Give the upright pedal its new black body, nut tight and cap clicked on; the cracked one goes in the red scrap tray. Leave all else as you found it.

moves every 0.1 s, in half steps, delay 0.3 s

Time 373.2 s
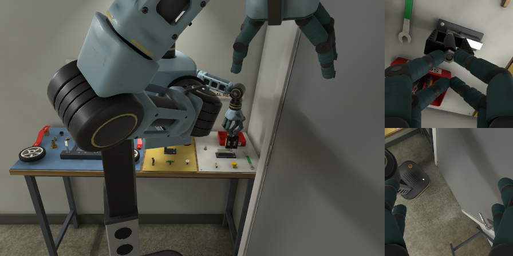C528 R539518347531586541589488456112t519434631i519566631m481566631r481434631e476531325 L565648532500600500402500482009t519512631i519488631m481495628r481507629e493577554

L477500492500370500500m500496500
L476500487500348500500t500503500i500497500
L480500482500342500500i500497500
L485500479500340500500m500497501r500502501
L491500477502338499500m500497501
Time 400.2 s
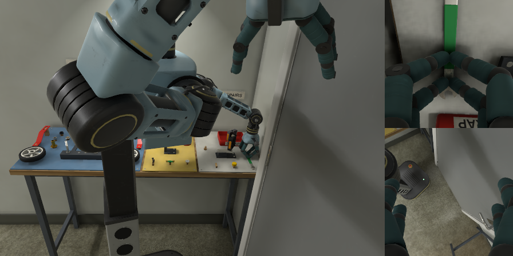C528 R539518347531586541589488456112t519434631i519566631m481566631r481434631e476531325 L589678528500600500401500490000t519508628i519493628m481493628r481507628e520590527

L496386501
L494368499
L489362495
L476370476500494500500
L458384454498488501500
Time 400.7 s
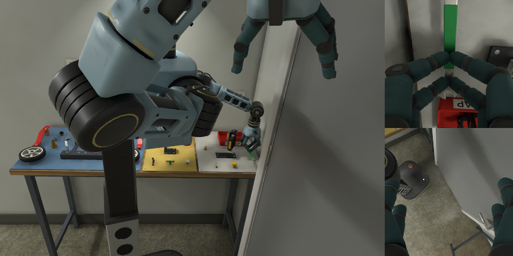C528 R539518347531586541589489456112t519434631i519566631m481566631r481434631e476531326 L589663528500600500401500489000t519508628i519493628m481493628r481507628e517584536

L435416428498480501500
L422446413498474501500
L421482418500476503500
L431508439500480503500
L449528469
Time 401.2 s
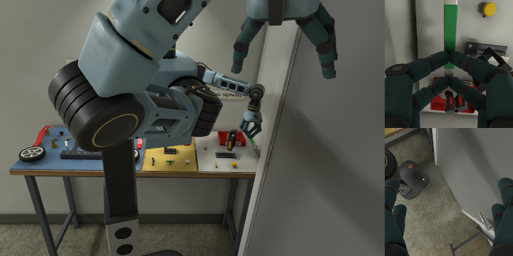C528 R539518347531586541589489456112t519434631i519566631m481566631r481434631e476531325 L582643519501600500402501481000t519508628i519493628m481493628r481507628e510578545

L468538493
L481532504
hold
hold
hold
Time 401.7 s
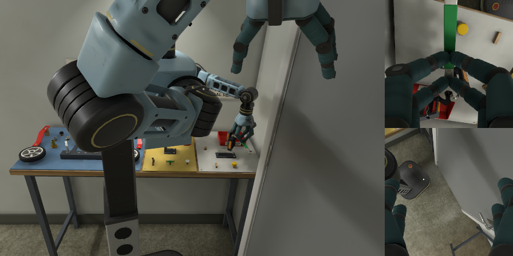C528 R539518347531586541589489456112t519434631i519566631m481566631r481434631e476531325 L572647512500600500404500472000t519508628i519493628m481493628r481507628e506580547

hold
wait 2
L494498502499504498500
L490500502500510497500
L486500505500514497500
L486500507
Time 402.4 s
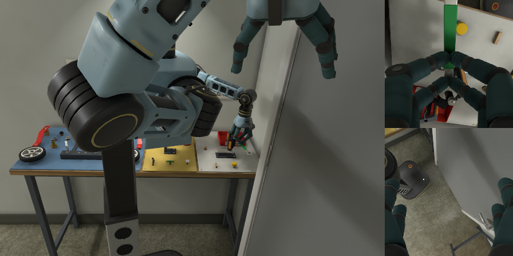C528 R539518347531586541589488456112t519434631i519566631m481566631r481434631e476531325 L572648512500600500404499473000t519508628i519493628m481493628r481507628e505580547

L490498510
L491498511
L492498513
L491498516
L489500520
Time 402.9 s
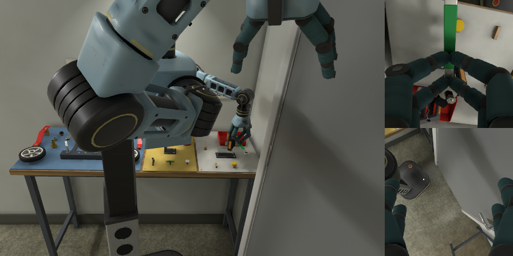C528 R539518347531586541589488456112t519434631i519566631m481566631r481434631e476531325 L570648513501600500402501479000t519508628i519493628m481493628r481507628e503580549

L489500520
L493500515
L496498508
hold
hold
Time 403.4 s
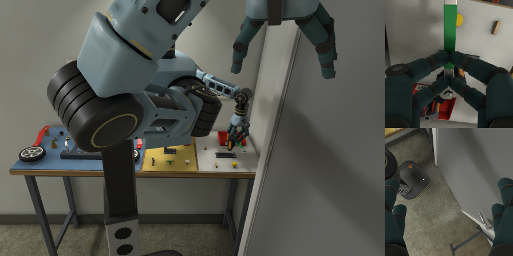C528 R539518348531586541589488456112t519434631i519566631m481566631r481434631e476531325 L568648516501600500402501479000t519508628i519493628m481493628r481507628e501579550

hold
hold
L493500500500516500500
L487500499500532500500
L483498500500544500500
L481498501500550500500
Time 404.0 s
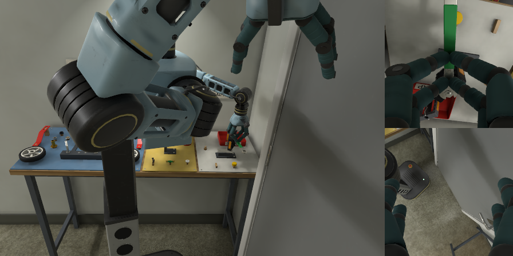C528 R539518347531586541589488456112t519434631i519566631m481566631r481434631e476531325 L568648516501600500402501479000t519508628i519493628m481493628r481507628e501579550

L480498502500552500500
L480498502500550500500
L485498503500538500500
hold
hold
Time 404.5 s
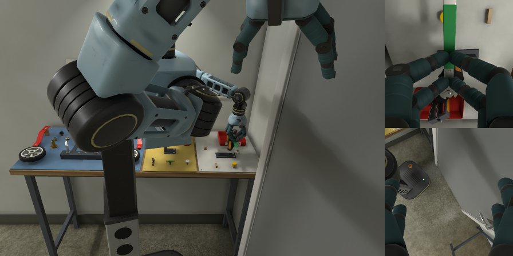C528 R539518347531586541589488456112t519434631i519566631m481566631r481434631e476531325 L565648516501600500400501507000t519507628i519493628m481493628r481508628e498578552

hold
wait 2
L496498501500508500500
L494498502500512500500
L494500502502514499500
L494500502502514499500
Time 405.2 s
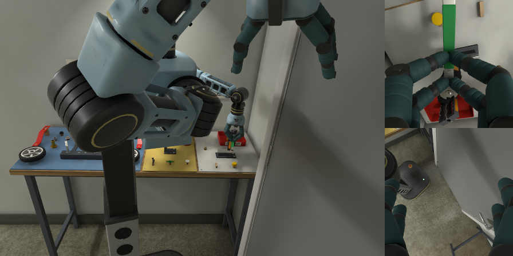C528 R539518347531586541589489456112t519434631i519566631m481566631r481434631e476531325 L564648516500600499402501517000t519507628i519493628m481493628r481508628e498577552

L494500502502514499500
L494498502500514500500
L492498503500516500500
L494498502501516502500
L494498502501516502500
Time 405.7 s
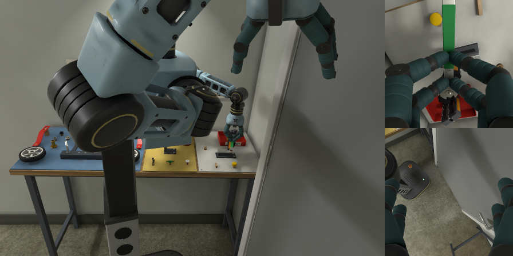C528 R539518347531586541589489456112t519434631i519566631m481566631r481434631e476531325 L563648516501600500403501523000t519507628i519493628m481493628r481508628e497577553

L492498503500516500500
L492498503500516500500
L494498502500514500500
L495498503500512500500
L495498503500512500500
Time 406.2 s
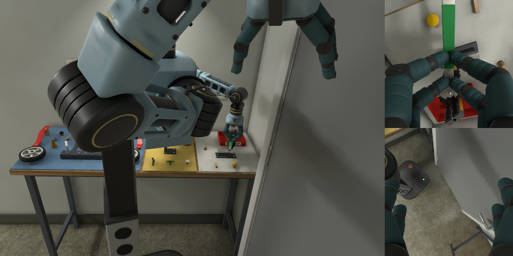C528 R539518347531586541589489456112t519434631i519566631m481566631r481434631e476531325 L563648516500600500404501529000t519507628i519493628m481493628r481508628e497577553

hold
hold
L495500503502510499500
hold
L495498503500512500500
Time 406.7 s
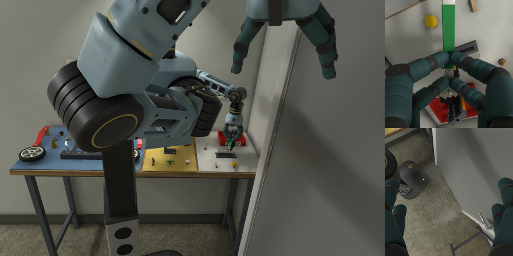C528 R539518347531586541589489456112t519434631i519566631m481566631r481434631e476531325 L562648516500600499405501533000t519507628i519493628m481493628r481508628e496577553

L495498503501514502500
L495498503501514502500
L492498503501516502500
L492498503500516500500
L498500501500498500500
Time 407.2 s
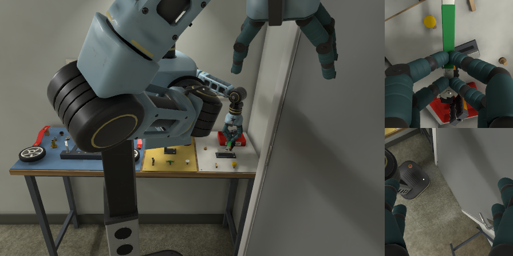C528 R539518347531586541589489456112t519434631i519566631m481566631r481434631e476531325 L562648516500600499407501536000t519507628i519492628m481493628r481508628e496577553

L498500501500496500500
hold
hold
hold
L498498501500496500500
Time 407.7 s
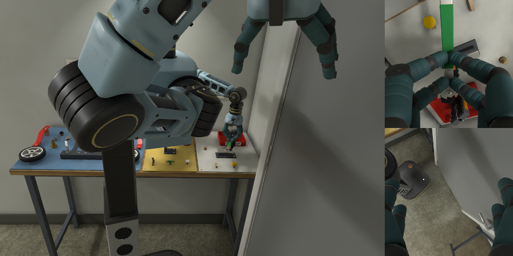C528 R539518347531586541589489456112t519434631i519566631m481566631r481434631e476531325 L562648516500600499406501535000t519506628i519492629m481493628r481508628e496577553

L500498497500490500500
L501498487500488500500
L498498477
L498498465
L495496462
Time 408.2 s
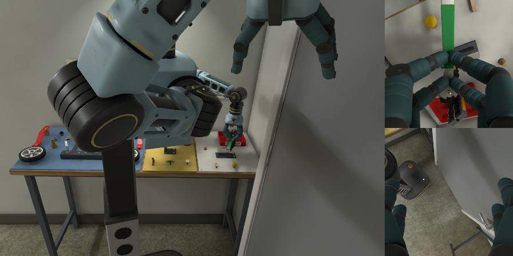C528 R539518347531586541589488456112t519434631i519566631m481566631r481434631e476531325 L562648516500600499405500531000t519507628i519492629m481493628r481507628e497577553

L496496469
hold
hold
hold
L498500501
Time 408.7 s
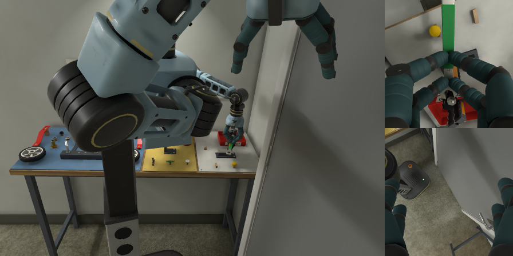C528 R539518347531586541589488456112t519434631i519566631m481566631r481434631e476531325 L562648510500600500404500529000t519507628i519492629m481493629r481507628e499578552

hold
L499496498
L500484486
L504470478500498500500
L529468497500486500500
L560472527500474500500
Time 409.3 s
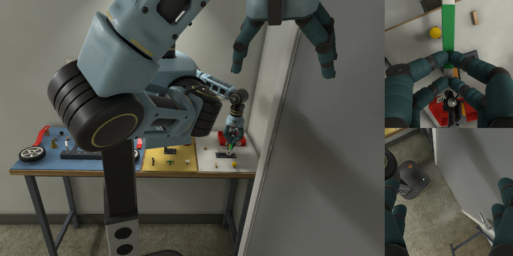C528 R539518347531586541589488456112t519434631i519566631m481566631r481434631e476531325 L562648510500600499404500529000t519507628i519492629m481493629r481507628e499578551

L591482561500460500500
L606494582500454500500
L611512589500450500500
L605532588499450498500
L578564567500464497500
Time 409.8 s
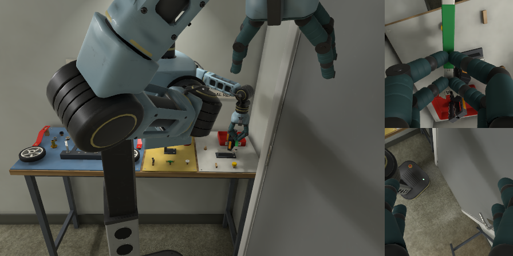C528 R539518347531586541589488456112t519434631i519566631m481566631r481434631e476531325 L572643513500600499401500516000t519507628i519492629m481493629r481507628e506577548

L549594546
L523616523
L508626511
L501618504502498499500
L497604502
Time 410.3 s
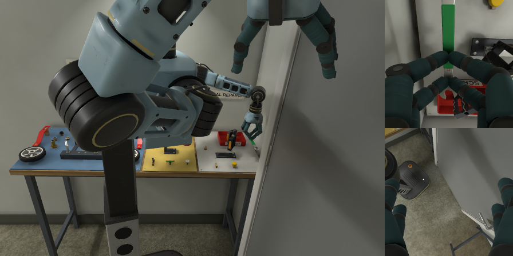C528 R539518347531586541589488456112t519434631i519566631m481566631r481434631e476531326 L589653527499600498400499490000t519507628i519492629m481493629r481507628e516581539

L498582501
L497560500t500472479m500541459
L497540500t500480487i500534473m500533473r500467474
L496524501t500498499i500511494m500510494r500490495
L497514502t500512503i500490502m500490502r500510503
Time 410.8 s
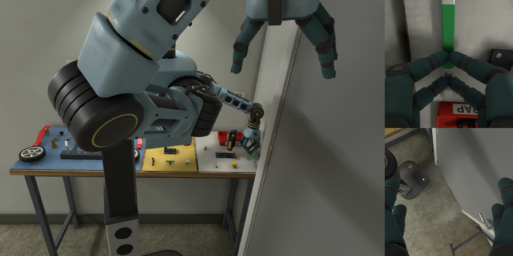C528 R539518347531586541589488456112t519434631i519566631m481566631r481434631e476531326 L589674528499600499401499489000t519507628i519492629m481493629r481507628e520589530

Lt500514504i500486503m500486503r500514504
Lt500513503i500484503m500484503r500516503
Lt500505501i500492502m500492502r500510502
Lr500503500
Lr500499500
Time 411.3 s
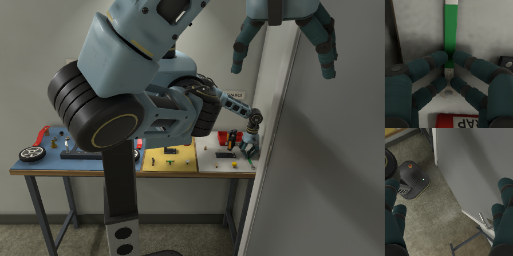C528 R539518347531586541589488456112t519434631i519566631m481566631r481434631e476531326 L589678528500600499401500489017t519518631i519485630m481484630r481515631e520590527

L497496500t500504500i500496500m500496500r500504500
L497474500502498499500m500495500r500504500
L497446500502496499500m500496500
L496404501500488500500m500499500r500501500
L492372499500480500500
L476352487500472500500
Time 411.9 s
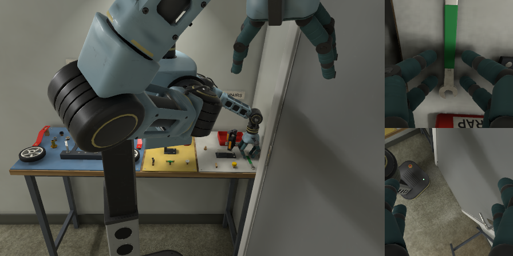C528 R539518347531586541589489456112t519434631i519566631m481566631r481434631e476531325 L589677528500600500401500489031t519524631i519476631m481476631r481524631e519589530

L458352471500468500500
L426386442498468501500
L398430417498468501500
L384486403498466501500
L385534405500466503500
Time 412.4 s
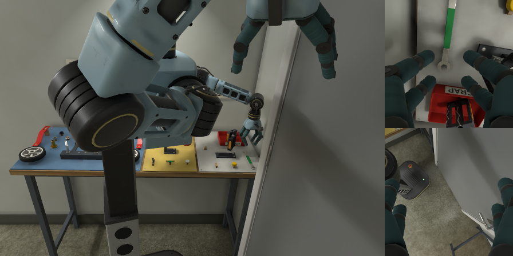C528 R539518347531586541589489456112t519434631i519566631m481566631r481434631e476531325 L586652525501600500403501474033t519524631i519475631m481475631r481524631e511579544

L414586428500466503500
L445620456498470501500
L472624478498476501500
L487604492498484501500
L493568497
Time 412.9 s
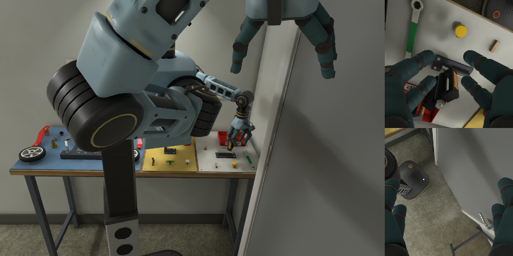C528 R539518347531586541589488456112t519434631i519566631m481566631r481434631e476531325 L567654509501600501412501453033t519524631i519475631m481475631r481524631e503584547

hold
L497512500
hold
hold
hold
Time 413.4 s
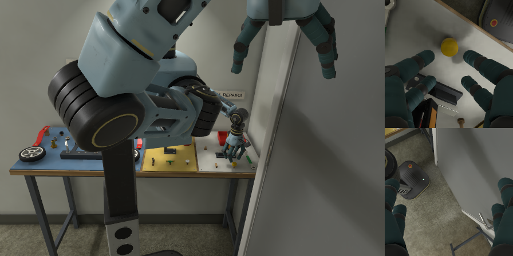C528 R539518347531586541589488456112t519434631i519566631m481566631r481434631e476531325 L565670507500600500416500445033t519524631i519475631m481475631r481524631e503589544

L499512498
L499524498t500495500i500506500m500506500r500494500
L499530498
L500526500t500495500i500506500m500506500r500494500
Lt500495500i500506500m500506500r500494500
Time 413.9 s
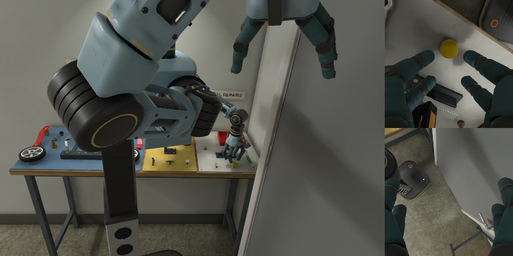C528 R539518347531586541589488456112t519434631i519566631m481566631r481434631e476531325 L565672507500600500416500446031t519523631i519476631m481476631r481523631e503590543

Lt500495500
Lt500495498i500508497m500508497r500492497
Lt500491496i500516493m500514494r500486494
L498502501t500487494i500522490m500518491r500482491
hold
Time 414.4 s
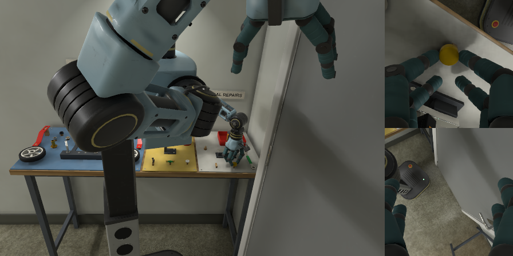C528 R539518347531586541589488456112t519434631i519566631m481566631r481434631e476531325 L565675507500600500416500446020t519518631i519482632m481485631r481515631e504591542

Lt500486495i500522491m500510495r500490495
hold
L498496501
L497480500500496500500
L497458500500488500500
L492424496499460498500
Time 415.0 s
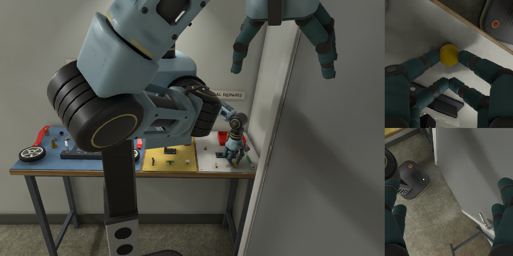C528 R539518347531586541589488456112t519434631i519566631m481566631r481434631e476531325 L565675507500600500416500446018t519517630i519483631m481494627r481506627e504591542

L490392492499432498500
L487370495500404500500
L485362503500386500500
L485378530498374501500
L486404561498370501500
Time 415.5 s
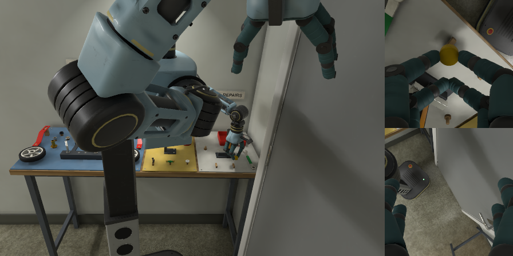C528 R539518347531586541589489456112t519434631i519566631m481566631r481434631e476531325 L564661506501600500435501424018t519517630i519483631m481494627r481506627e501587546

L488438591498374501500
L490468605500388503500
L492498591501414502500
L494516565501444502500
L496518537500470500500
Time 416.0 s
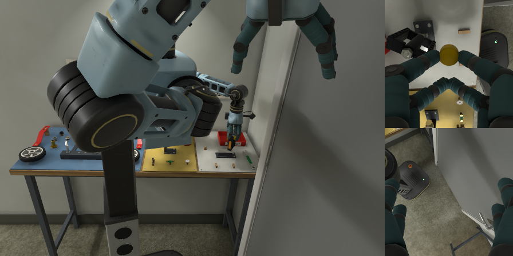C528 R539518347531586541589489456112t519434631i519566631m481566631r481434631e476531325 L562643517501600500513500401018t519517630i519483631m481494627r481506627e494581552

hold
hold
hold
hold
L497508500
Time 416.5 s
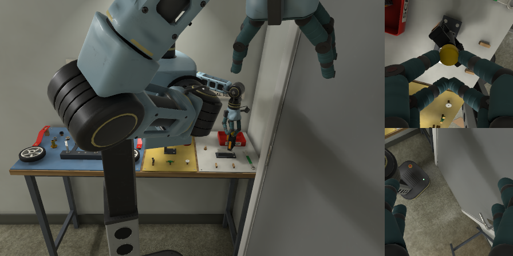C528 R539518347531586541589488456112t519434631i519566631m481566631r481434631e476531325 L561645525500600500538499407018t519517630i519483631m481494627r481506627e491580554

L497514500t500490497i500517493m500507497r500493497
L497516500t500497499i500506498m500503499r500498499
L500514500t500501500i500499500m500499500r500501500
Lt500503500i500497500m500497500r500503500
L498502501t500504500i500496500m500496500r500504500
L498492501
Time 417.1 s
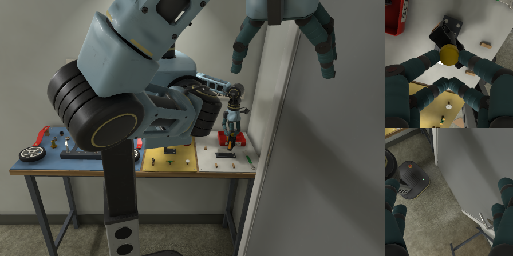C528 R539518347531586541589488456112t519434631i519566631m481566631r481434631e476531325 L561647526500600500537500407019t519518631i519483631m481494627r481506627e491581553

L497482500t500496501i500505500m500497504r500503504
L499476498t500496501i500505500m500497504r500503504
L499476498t500495500i500505500m500499503r500502503
L500482500t500499500i500506500m500503501r500498501
Lm500504500r500496500
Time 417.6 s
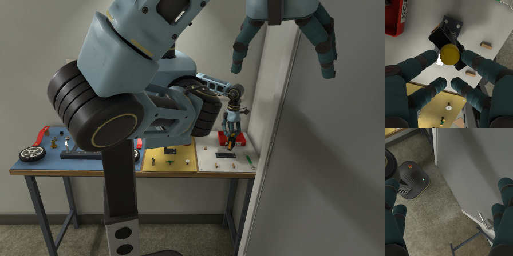C528 R539518347531586541589488456112t519434631i519566631m481566631r481434631e476531325 L561647526500600500537500407022t519519631i519481631m481489629r481511629e491581554

Li500505500m500505500r500495500
Li500506500m500505500r500495500
Li500506500m500505500r500495500
Li500506500m500503500
Lt500496499i500504498m500504498r500496498
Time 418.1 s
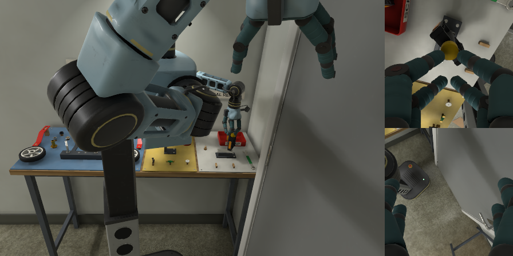C528 R539518347531586541589488456112t519434631i519566631m481566631r481434631e476531325 L561644526500600500537500407013t519517631i519489631m481492631r481509631e491580554

Lt500490497i500511495m500512494r500488494
L497500500t500494500i500502500m500502500r500497500
L497504500t500497501m500502500r500498500
L497508500t500497501
L497512500t500495500
